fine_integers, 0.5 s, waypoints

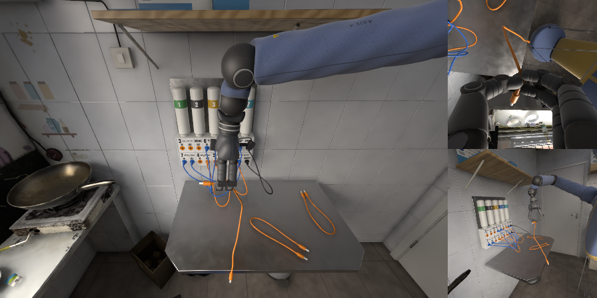R 541 67 398, -16 9 -98, -95 -28 13, 0, tips 0 -11 159, 15 7 161, -15 7 161. Base. Head 7 31. Camera 146 8 773, 85 11 -51, 13 -99 0
54056,6658,39837,24806,-18650,-2927,0,0,-1064,15883,1517,692,16067,-1517,705,16096,0,0,0,1303,5368

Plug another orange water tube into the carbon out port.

52927,8414,45291,16272,-27294,-3523,0,0,-706,15659,1517,388,15832,-1517,339,15870,5,-4,-2,1290,5379
